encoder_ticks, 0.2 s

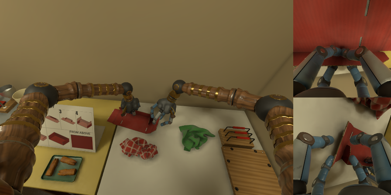R joints 32 75 -106 83 104 -63 -11, 662 -29 83, -23 39 -89, 59 78 19, 62, tips 0 -41 179, 40 0 179, 0 40 179, -43 -1 179. L joints 34 77 -113 81 74 -59 -5, 762 166 19, 13 -4 -99, -49 86 -10, 0, tips 0 4 175, 9 -4 176, -4 -15 172, -16 -3 172. Torso joints 478. Base. Camera 117 6 864, 69 5 -72, 8 -100 0
2413,2906,837,2992,3235,1329,1920,62,0,-41,179,40,0,179,0,40,179,-43,-1,179,2430,2923,761,2971,2887,1374,1993,0,0,4,175,9,-4,176,-4,-15,172,-16,-3,172,478,0,0,2048

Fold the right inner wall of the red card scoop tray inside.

2426,2930,818,3064,3186,1418,2067,62,0,-41,179,40,0,179,0,41,179,-40,0,179,2430,2917,758,2968,2880,1381,1996,0,0,-20,156,-30,0,143,0,14,150,11,0,151,478,0,0,2048
